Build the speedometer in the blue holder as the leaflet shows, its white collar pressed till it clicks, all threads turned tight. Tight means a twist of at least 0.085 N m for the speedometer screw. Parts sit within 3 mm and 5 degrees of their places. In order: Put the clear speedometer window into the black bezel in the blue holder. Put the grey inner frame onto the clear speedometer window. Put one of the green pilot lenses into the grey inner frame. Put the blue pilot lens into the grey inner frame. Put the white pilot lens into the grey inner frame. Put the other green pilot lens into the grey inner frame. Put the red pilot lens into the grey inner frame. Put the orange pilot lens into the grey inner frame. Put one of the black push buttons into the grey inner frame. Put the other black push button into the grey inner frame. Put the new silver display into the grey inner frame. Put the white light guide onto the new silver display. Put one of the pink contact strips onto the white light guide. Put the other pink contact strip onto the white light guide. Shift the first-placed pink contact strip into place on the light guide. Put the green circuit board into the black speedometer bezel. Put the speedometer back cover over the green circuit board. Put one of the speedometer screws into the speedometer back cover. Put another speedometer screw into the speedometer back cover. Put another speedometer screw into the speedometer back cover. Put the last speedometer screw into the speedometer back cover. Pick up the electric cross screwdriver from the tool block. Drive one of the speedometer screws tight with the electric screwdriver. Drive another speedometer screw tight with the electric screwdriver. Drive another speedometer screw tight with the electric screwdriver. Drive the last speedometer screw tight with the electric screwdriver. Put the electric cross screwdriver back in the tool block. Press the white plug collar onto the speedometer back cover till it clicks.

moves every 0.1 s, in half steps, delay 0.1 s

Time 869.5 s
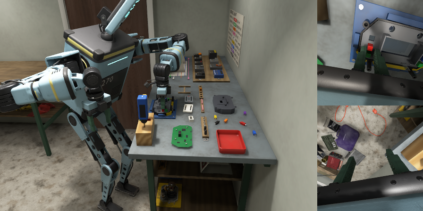C526 R434630464500600500565500576070e358585450 L500651546499600500511500599018e530577614

L544464554
L560480572
L568492582e507492598
L571496584
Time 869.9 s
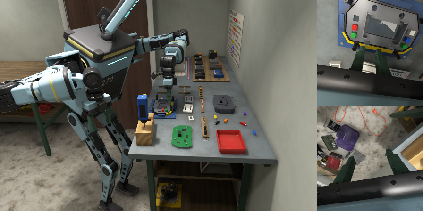C526 R434630465500600500565500576070e358585450 L513644561499600500511501599024e533573634

L570498582
L570500582
L570502582
L569502584e481508584
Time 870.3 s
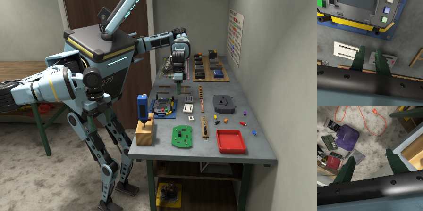C526 R434630464500600500565500576070e358585450 L526643577499600499511501599024e532575650

L569500584e478506578
L570498582e476508572
L570500582e476514564
L570500582e474512560
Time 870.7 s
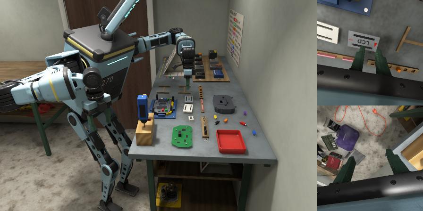C526 R434630465500600500565500576070e358585450 L543644597499600499511501599024e526577671

L570500582e474510554
L570502582500500500500e478508542
L568510582
L566514576
